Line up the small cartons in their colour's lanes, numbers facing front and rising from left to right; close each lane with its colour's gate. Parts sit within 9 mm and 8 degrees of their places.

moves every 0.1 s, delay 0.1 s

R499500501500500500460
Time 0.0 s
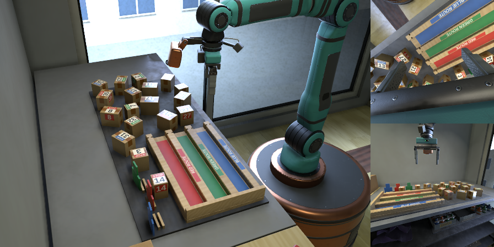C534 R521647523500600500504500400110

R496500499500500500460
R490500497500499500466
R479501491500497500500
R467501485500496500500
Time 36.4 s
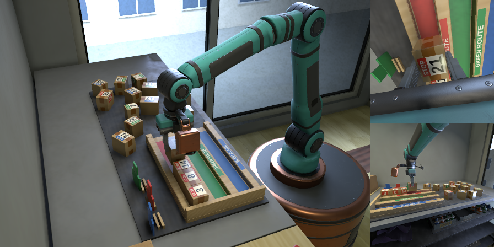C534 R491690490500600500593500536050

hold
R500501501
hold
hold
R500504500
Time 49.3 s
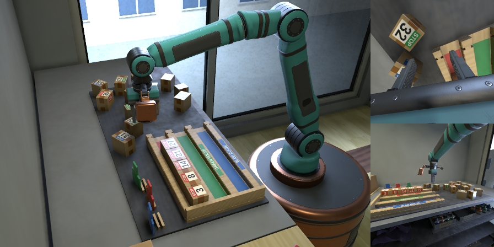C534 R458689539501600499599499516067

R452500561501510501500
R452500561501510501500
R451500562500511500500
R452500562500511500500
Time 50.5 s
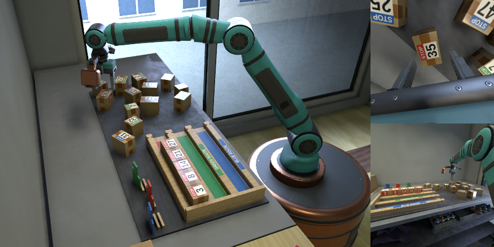C534 R414691596501600500599499483067

R500502503500500501500
R501500501
hold
hold
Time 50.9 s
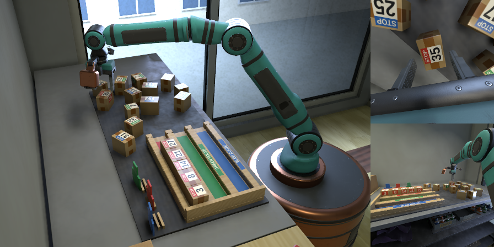C534 R413692596500600500599500483067

hold
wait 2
R502499500
hold
hold
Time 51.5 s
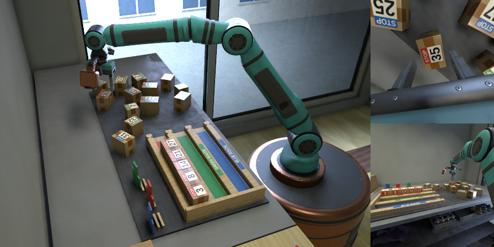C534 R413692596500600500599500483067

hold
R500504501
R500510501
R500520502
R501526502
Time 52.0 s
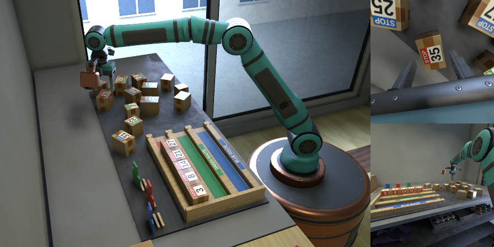C534 R413694596500600500599500483067

R501524501
R501517501
R501508501
R501503501
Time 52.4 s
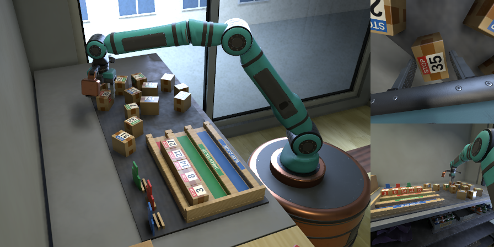C534 R413702596500600500599500483067

hold
R500499501500500500481
R500499501
hold
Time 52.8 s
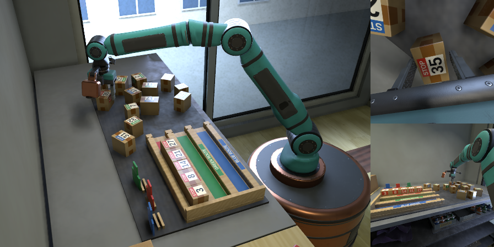C534 R413703596500600500599500483054

hold
hold
R501500501499500500497
hold
hold
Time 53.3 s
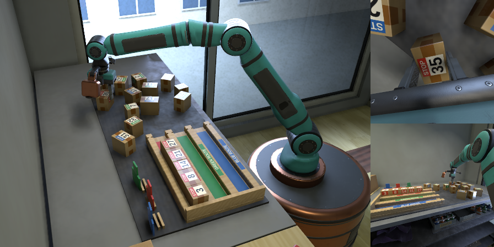C534 R413703596500600500599500483050

R501500500500500500500
hold
R501498501500500500497
R501492501500500500497
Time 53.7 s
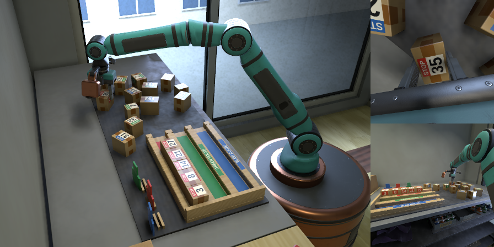C534 R413703596500600500599500483050

R502483500500500500497
R505467496499499500497
R510455490499498500497
R520454479500496500497
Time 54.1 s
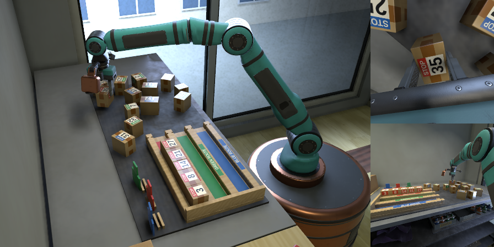C534 R414693595500600499599500484050

R530462468500493500497
R541476456500491500497
R547488450500489500497
R551496444500488500497
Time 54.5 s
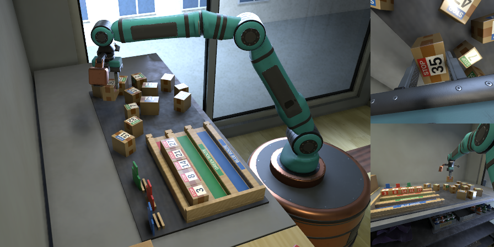C534 R427683580500600500600500494050

R553499443499488500497
R553499443499488500497
R553499443499488500497
R553499442500488500497
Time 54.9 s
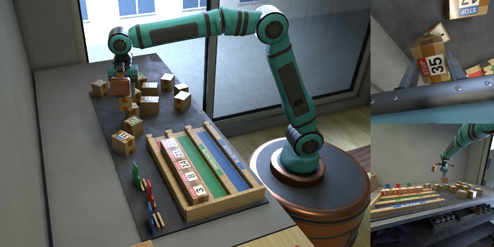C534 R446683559500600500599500510050

R553499442499488499497
R553499443499488499497
R552499444499489499497
R548500448499489500497
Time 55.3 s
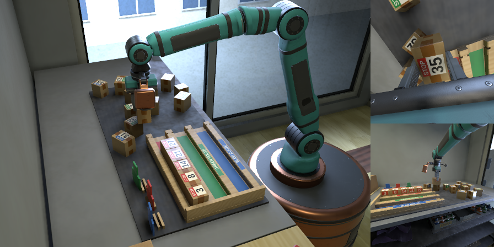C534 R465683537500600500597500525050

R543503453499490500500
R533511464499493500500
R523519475500495499500
R512522487
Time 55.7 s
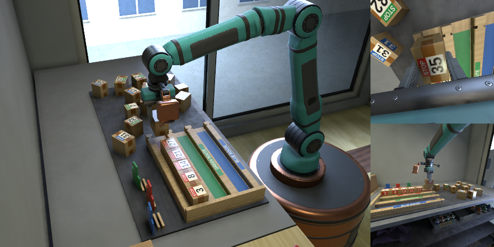C534 R478686523500600500594500535050

R505518494
R501510499499500500500
R500504501
hold
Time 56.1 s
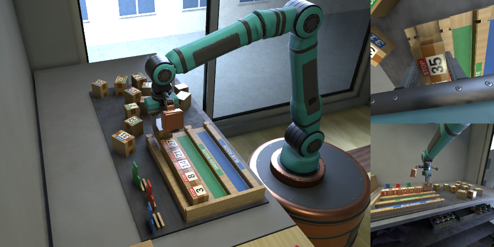C534 R480691521500600500593500536050

hold
R500500501500500500497
R500500501500500500497
R500500501500500500497
R499500501500500500497
R499500501500500500497
R499500501500500500497
R500500501500500500497
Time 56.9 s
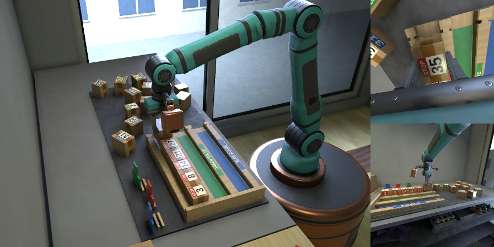C534 R479691521500600500593500536050

R500500501500500500497
R500500501500500500497
R500500501500500500497
R500502500
R501506500
R501512498500499500500
R502518497
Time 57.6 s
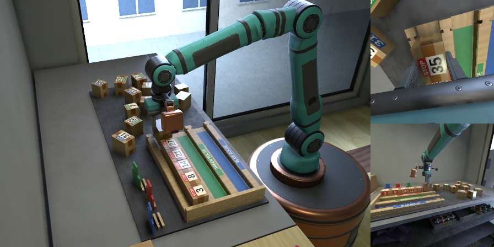C534 R479693521500600500593500536050

R502519496
R501515497
R501509498
hold
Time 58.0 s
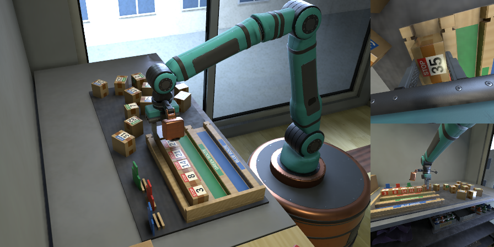C534 R480699519500600500593500536050

hold
hold
R500500501500500500517
hold
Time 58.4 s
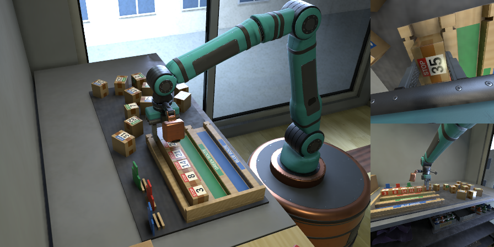C534 R480699519500600500593500536051

hold
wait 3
R500498501
R500493501
R500486501
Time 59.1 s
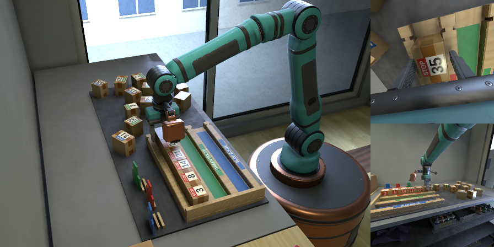C534 R480699519500600500593500536067

R499477504
R498473509
R495478520
R491488531500499500500
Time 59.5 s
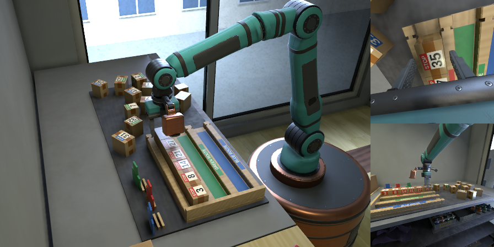C534 R480691521500600500593500537067

R486497547500498500500
R482500558
R480500568500498500500
R479500571500498500500
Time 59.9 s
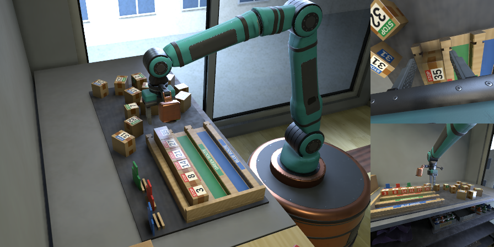C534 R474689538500600500592500538067

R479500573500497500500
R479500573501497500500
R479500573501497500500
R479500573501497500500
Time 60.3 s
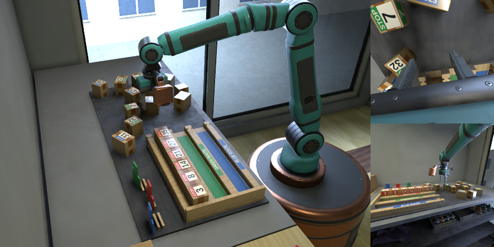C534 R467689564500600499591500542067

R478500573
R478500574501498500500
R478501574501498500500
R478501573501497501500
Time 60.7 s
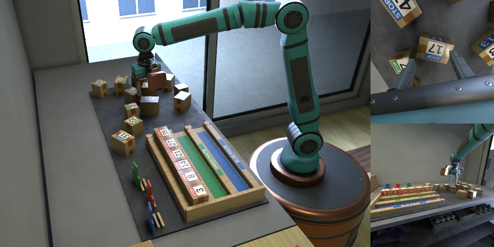C534 R459689590500600499590500545067

R479500573501497501500
R479500572501497500500
R479500570
R480501565500498500500
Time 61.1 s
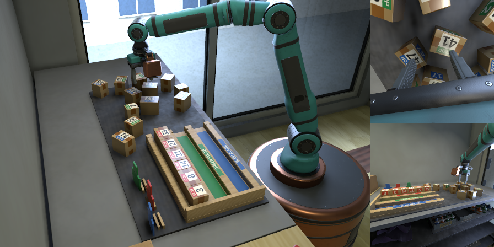C534 R452689617500600499588500548067

R484501555
R488502542501498501500
R493504526
R496507515
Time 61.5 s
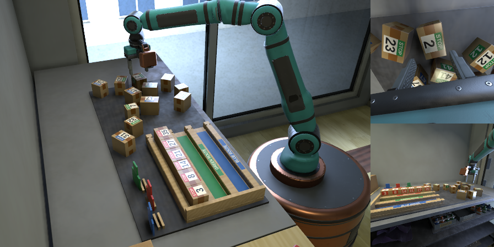C534 R447690635500600499587500550067

hold
hold
hold
hold
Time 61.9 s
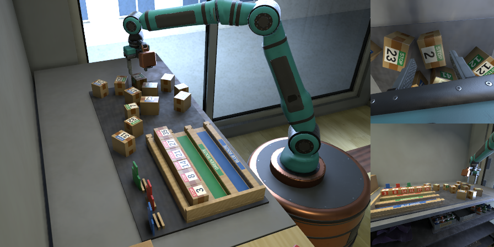C534 R446691638499600500587500550067

R501503501
R501507501
R501514501
R501519501
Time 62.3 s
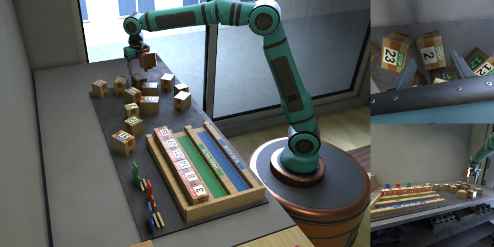C534 R446694638499600500587500550067

R501523501500501499500
R501523501
R500518500
R500512500
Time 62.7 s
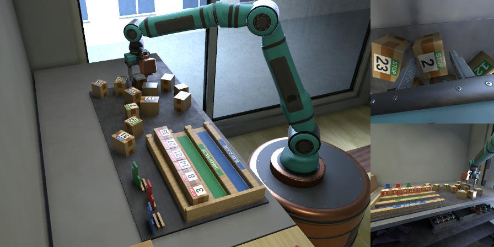C534 R446702638500600500587499549067

hold
R501502501
hold
R500500501499500500481
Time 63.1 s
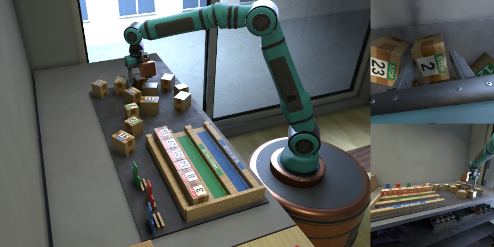C534 R446703638500600500587499549067

R500500501
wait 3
R501500501500500500497
hold
hold
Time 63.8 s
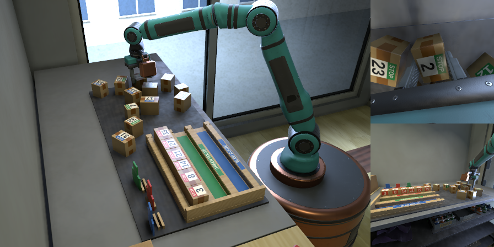C534 R446703638500600500587500549050

R500500501
hold
R500496501500500500497
R500489501500500500497
R500475501500500500497
R500460501500500500497
R502452498500501500497
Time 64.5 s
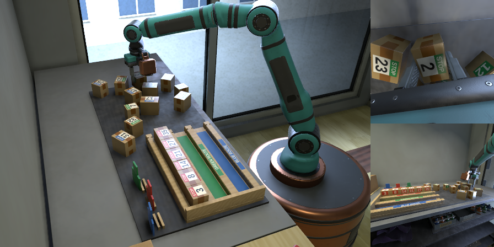C534 R446698638500600500587500549050

R504451494500503500497
R508461484500509500497
R513475471500516500497
R520488456500523500497
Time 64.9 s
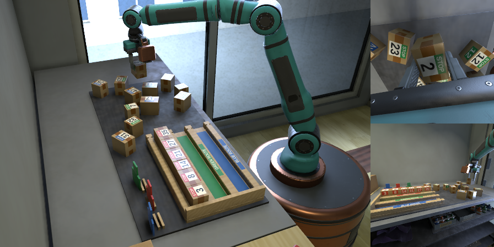C534 R448681634501600500590500543050

R526496443500530500497
R531498435500534500497
R532500431500536500497
R533500430499537500497
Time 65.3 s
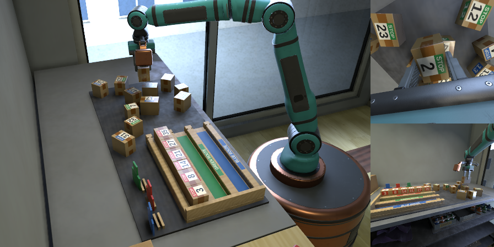C534 R457680613501600501600499507050

R532500429499537500497
R533499429499538500497
R532499429500537500497
R533500430500537500497
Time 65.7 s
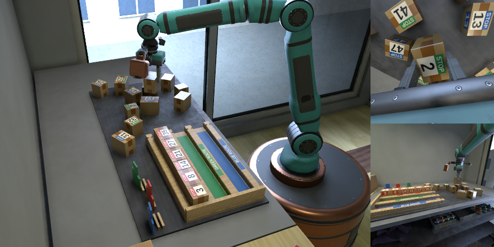C534 R469680586501600500592500460050

R532500430499537500497
R532500429499538500497
R532499429499538500497
R532499429499538500497
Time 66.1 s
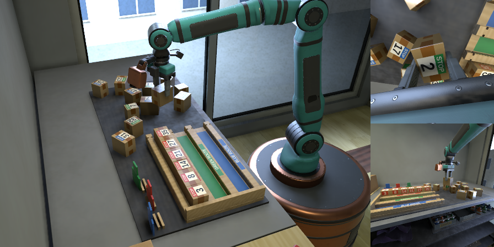C534 R480680560501600501563500422050

R532500429499537500497
R532500429500537500497
R531500429500537500500
R532499429499538500500
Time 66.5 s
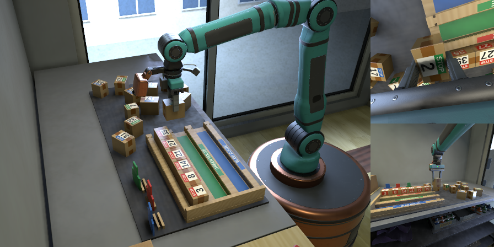C534 R492679534500600501520501402050

R531500429499538500500
R532500429499538500497
R531500429500537500497
R531499429499537500500
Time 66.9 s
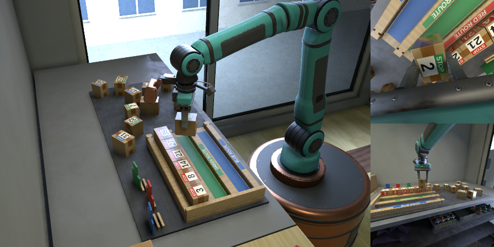C534 R504679508500600500472500404050

R531499428499537499500
R531500429499538499500
R531501429499537499497
R529502433499535500497
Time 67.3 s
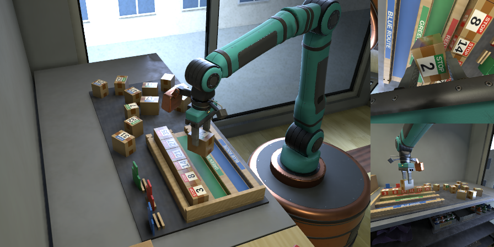C534 R515679481500600500431500427050

R527507440499531499497
R521516451500525499500
R514526465500518499500
R508529479500511500500
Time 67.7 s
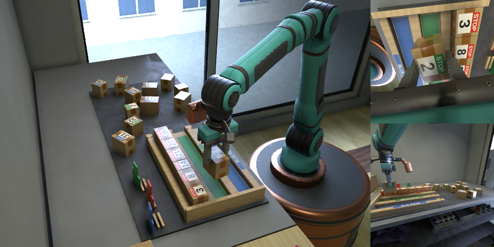C534 R524683460500600500410500457050

R503524491499506500500
R501515498499502500500
hold
hold
